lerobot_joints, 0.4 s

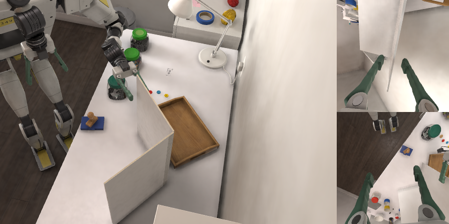R joints 162 -1 -97 98 -75 42 -169, 432 32 446, 0 0 -100, 0 100 0, 124. L joints 16 36 -11 135 17 -32 24, 590 334 311, 100 -8 -2, 8 100 0, 56. Torso joints 439. Camera 1377 -114 1421, -47 37 -81, 54 84 7
{"right_j1.pos": 161.8, "right_j2.pos": -1.0, "right_j3.pos": -97.2, "right_j4.pos": 97.7, "right_j5.pos": -75.2, "right_j6.pos": 41.5, "right_j7.pos": -168.6, "right_grip.pos": 100, "left_j1.pos": 16.1, "left_j2.pos": 36.5, "left_j3.pos": -11.5, "left_j4.pos": 135.3, "left_j5.pos": 16.8, "left_j6.pos": -31.8, "left_j7.pos": 24.4, "left_grip.pos": 45, "t1.pos": 438.6}

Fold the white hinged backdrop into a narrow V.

{"right_j1.pos": 161.8, "right_j2.pos": -0.9, "right_j3.pos": -97.1, "right_j4.pos": 97.7, "right_j5.pos": -75.2, "right_j6.pos": 41.6, "right_j7.pos": -168.6, "right_grip.pos": 100, "left_j1.pos": 30.7, "left_j2.pos": 34.4, "left_j3.pos": -14.5, "left_j4.pos": 126.1, "left_j5.pos": 11.1, "left_j6.pos": -35.5, "left_j7.pos": 28.2, "left_grip.pos": 45, "t1.pos": 438.6}
